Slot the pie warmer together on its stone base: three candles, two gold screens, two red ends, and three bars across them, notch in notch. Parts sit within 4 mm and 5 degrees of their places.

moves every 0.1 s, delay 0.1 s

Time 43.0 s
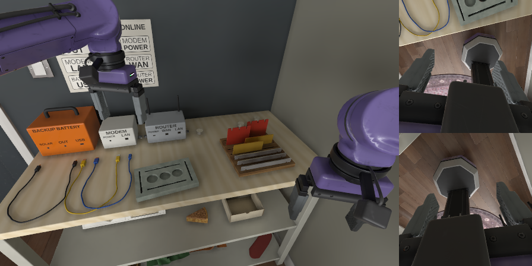C534 R560585301500600500598500481094e617533239 L452561353500600500598500481094e415523279 E512535

hold
E491502
E467507
E434514
E400521
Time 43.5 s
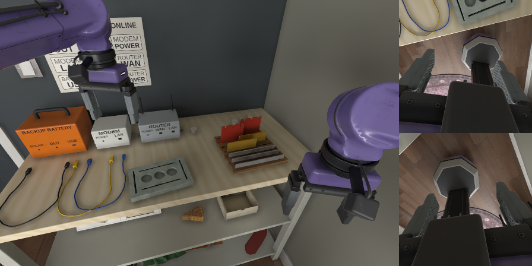C535 R555585305500600500599500487094e616533247 L444561350500600500599500487094e412522274 E508535

E374527
E361530
E364529
E382525
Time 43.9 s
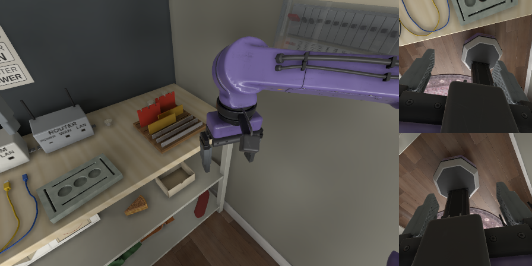C541 R510583321500600500593500537094e592530300 L392558307500600500593500537094e400520225 E480541

E413518
hold
hold
hold
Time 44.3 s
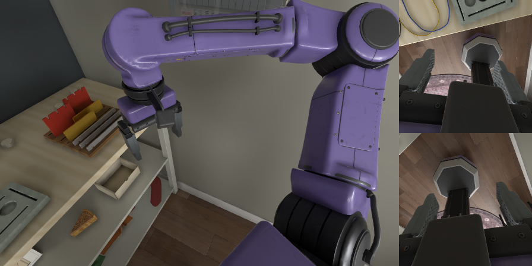C546 R477581319500600500574500567094e560528327 L371557263500600500574500567094e407518190 E459546

hold
hold
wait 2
R487501502500496500500
R473503504500492500500
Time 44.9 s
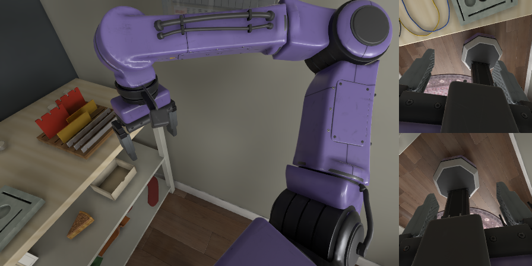C546 R475581318500600500573500568094e559528328 L370557261500600500573500568094e408518188 E458546

R456504506500487500500
R447505508500484500500e449501505
R442506509500483500500e444505504
R442506509500482501500e443509502
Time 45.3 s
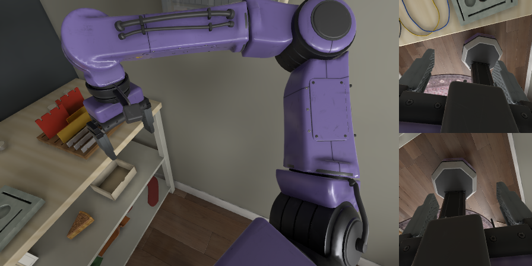C546 R460582320501600500561500579094e546527329 L370557261500600500573500568094e408518188 E458546

R444506509500483501500e446511499
R447505508501484501500e449513497
R457505506501487501500
R469503504501491501500
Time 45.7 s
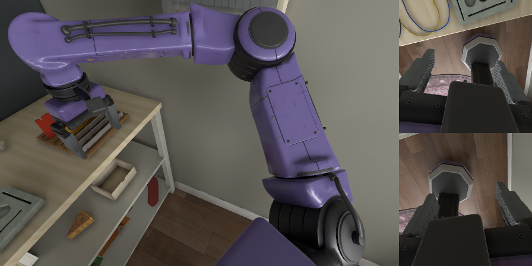C546 R440584323501600500543500590094e525531328 L370557261500600500573500568094e408518188 E458546

R484502502500495501500
R494500501
hold
hold
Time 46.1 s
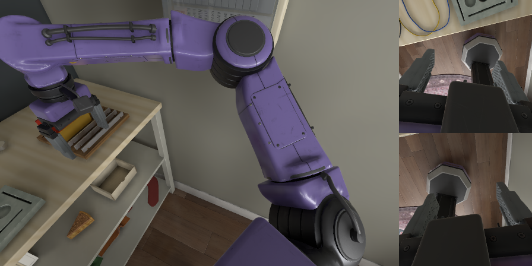C546 R434585324501600500538500593094e517533327 L370557261500600500573500568094e408518188 E458546

hold
hold
B507500503
B518500507
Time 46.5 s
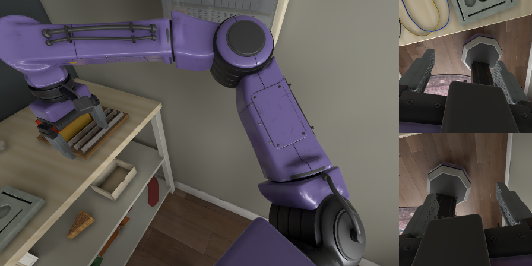C546 R434585324500600500538500593094e518533327 L370557261500600500573500568094e408518188 E458546

B531500513
B543501518
B554501522
L497502501 B561501524
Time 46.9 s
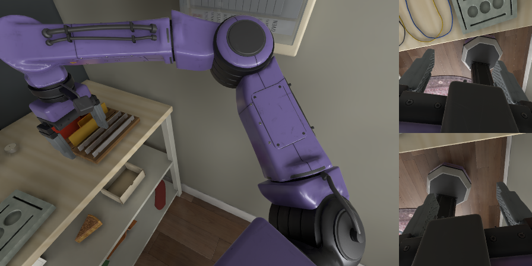C546 R434585324500600500538500593094e520533325 L370557261500600500573500568094e409518187 E458546

B565501526
B568502528
L500499499 B567502527
B563502525
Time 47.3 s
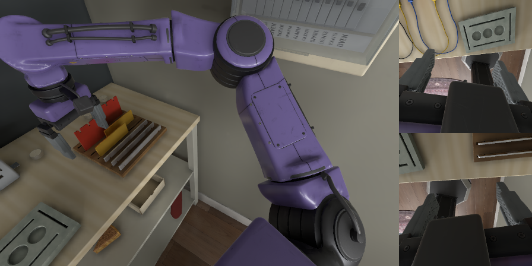C546 R434585324500600500538500593094e521533324 L370557261500600500573500568094e410518187 E458546

B556501522
B547501518
L503498499 B536501514
B523500510
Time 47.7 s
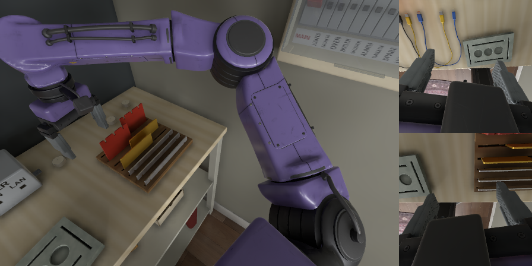C546 R434585324501600500538500593094e520533325 L370557261500600500573500568094e410518187 E458546

B510500504
B502500507
R503498498 B500500518
L501499497 B500500533
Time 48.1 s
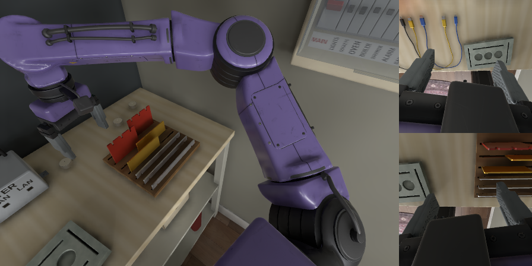C546 R434585324500600500538500593094e518533327 L370557261500600500573500568094e408518189 E458546

B500500546
R496501499 B500500558
B500500567
L501499498 B499500574
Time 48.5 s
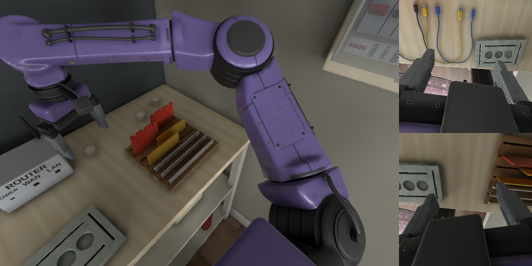C546 R434585324500600500538500593094e520533327 L370557261500600500573500568094e408518190 E458546

L501499498 B499500578
B500500580
L500500499 B501500580
R499500500 B500500577
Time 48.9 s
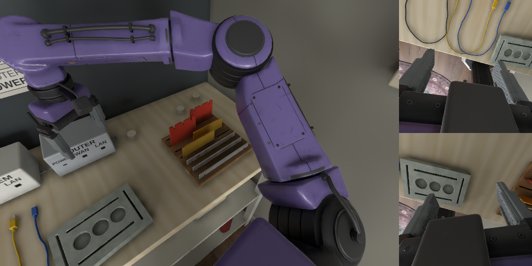C546 R433585324500600500538500593094e520533327 L370557261500600500573500568094e407518191 E458546

B500500571
B500500562
R502499500 L502499500 B500500553
B500500541
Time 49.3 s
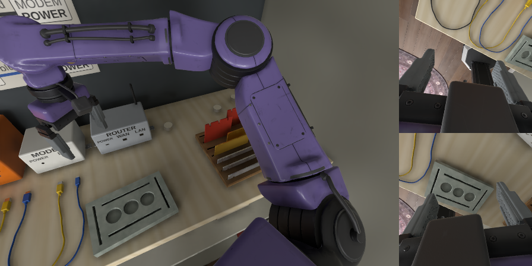C546 R433585324501600500538500593094e519533327 L370557261500600500573500568094e408518190 E458546

L501500502 B500500528
L501500502 B500500514
R502500502 L501500503
hold
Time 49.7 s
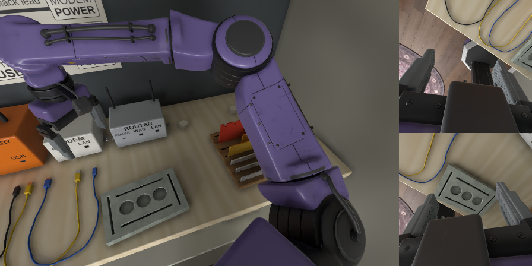C546 R434585324501600500538500593094e517533327 L370557261500600500573500568094e408518188 E458546

hold
hold
hold
R505504514500500501464
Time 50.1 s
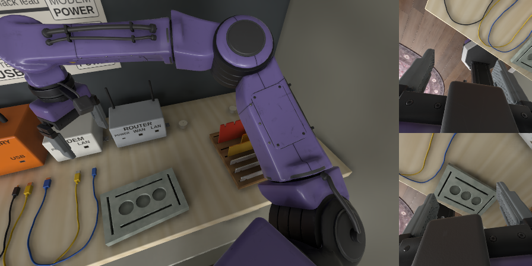C546 R434585324500600500538500593094e517533327 L370557261500600500573500568094e408518188 E458546

R511508530
R518512547501500502500
R522514554501499502500e523516519
R526516558501499502500e526519520
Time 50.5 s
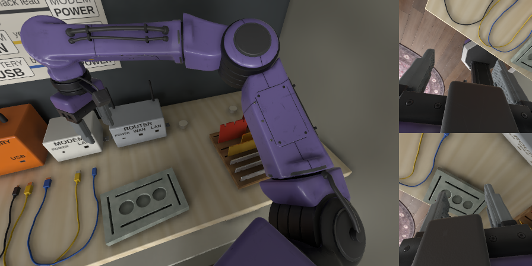C546 R439588338498600501537500593058e523536332 L370557261500600500573500568094e408518188 E458546

R528517557501500502500e527520519
R530517556502500502500e527519516
R532517555502500503500
R535517553
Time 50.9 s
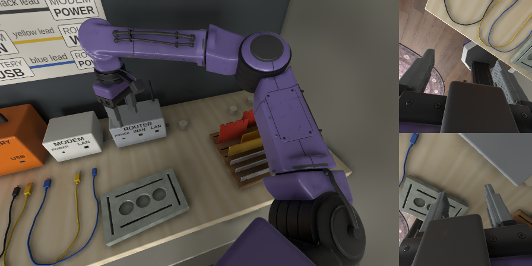C546 R447594356496600502537500593058e531542337 L370557261500600500573500568094e408518188 E458546

R537517552501500502500
R539517550501499502500e530518508
R541518548502499503500e531520508
R544518546e531520506
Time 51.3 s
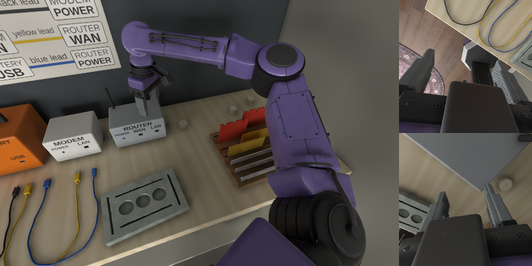C546 R461600375493600502536500593058e541548341 L370557261500600500573500568094e408518188 E458546

R546518544501500502500
R548517542501500502500
R549517539501500502500
R551517536502500502500
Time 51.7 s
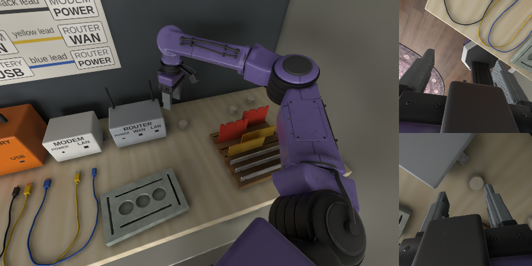C546 R477607391489599503536501593058e552555343 L370557261500600500573500568094e408518188 E458546

R553518534502500502500e529517498
R555518531502500503500e530517497
R557517529e529517495
R557516527501499503500
